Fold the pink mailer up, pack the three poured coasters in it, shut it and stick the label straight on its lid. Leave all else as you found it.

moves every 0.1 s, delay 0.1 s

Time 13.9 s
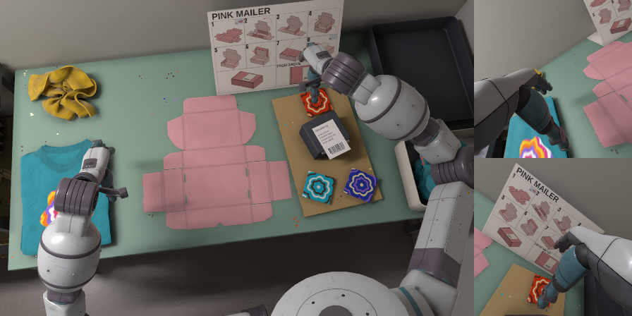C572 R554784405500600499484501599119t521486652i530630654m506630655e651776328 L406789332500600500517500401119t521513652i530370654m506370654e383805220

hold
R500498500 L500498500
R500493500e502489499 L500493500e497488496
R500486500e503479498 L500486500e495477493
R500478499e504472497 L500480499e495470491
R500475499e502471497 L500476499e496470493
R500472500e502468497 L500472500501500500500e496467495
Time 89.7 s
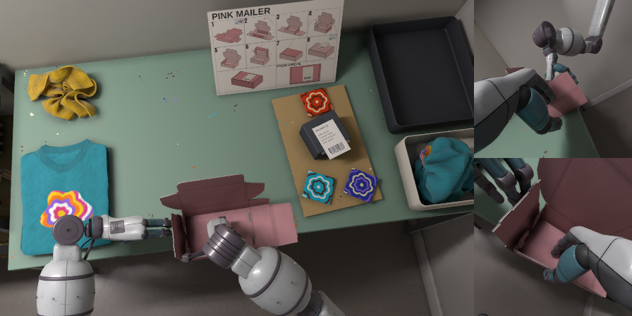C572 R485819279506591459490542590055t528539654i529606659m505622654e572798215 L440811292555583507417555489045t522475653i530409655m506409655e390793180

L525495504m499499500
L524496505500500501500
L523500504499500503500
L523504504499500506500m500498500
L521511504499500510500i500495500
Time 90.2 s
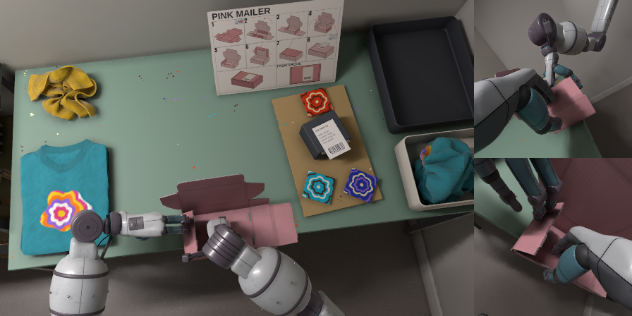C572 R485819279506591459490542590055t528539654i529606659m505622654e572798215 L452808294551586506415551488043t522475653i530413654m505410654e393794183

L518516503499500513500i500495500
L511518502498500515500i500496500
L505517502498500514500i500499500
L501512502498500509500i500501500m501498501
L500507501499500504500
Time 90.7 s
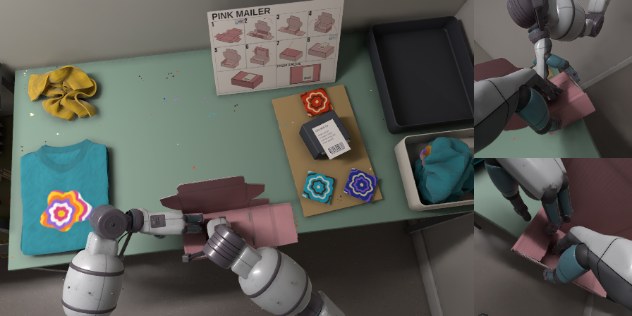C572 R485819279506591459490542590055t528539654i529606659m505622654e572798215 L459814295531595504406531487047t522475653i530407654m505409653e394791187

Lm500500501
Li500501500
L499502500499500501500t500499500m500499500
L499505501499500504500t500496500i500504500
L500508501499500507500i500499500
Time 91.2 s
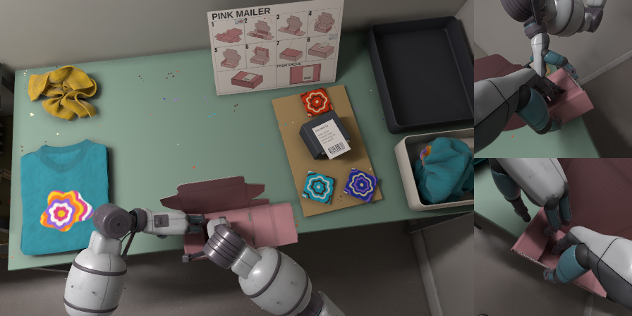C572 R485819279505591459490542590055t528538654i529606659m505622654e572798215 L459816295527596503405527487047t522474653i530408654m506406654e394791188

L499509501499500509500t500497500i500499500
L498509501499500509500t500497500
L497509500498500508500
L497509500498500507500t500497500
L497508501499500507500
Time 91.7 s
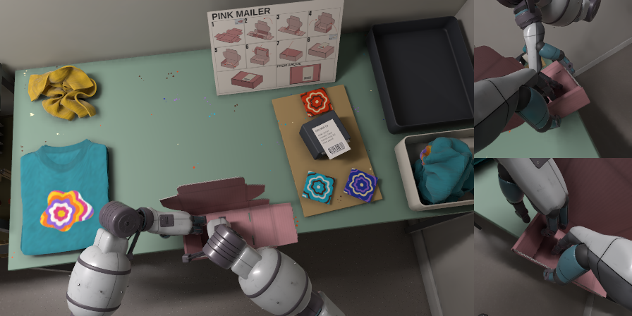C572 R485819279506591459490542590055t528539654i529606659m505622654e572798215 L458819294514599501402514487041t522469653i530409654m506406654e393788190

L497508501499500506500t499498500
L496509500499500506500t499498500
L496509500499500505500t500498500i500498501
L497509500499500505500t500498500
L497509501499500505500t500498500i500498501
